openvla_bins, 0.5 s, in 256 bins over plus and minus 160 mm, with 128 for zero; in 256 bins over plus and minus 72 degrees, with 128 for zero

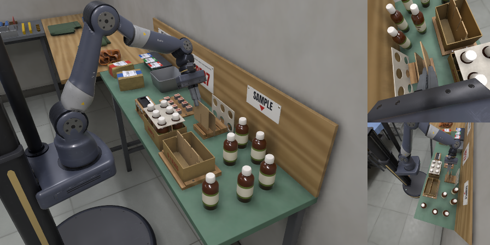R 56 -78 1190, 29 96 5, -88 29 -37, 2. Camera 726, -5 -84 -55

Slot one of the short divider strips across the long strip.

114 120 54 126 91 104 0
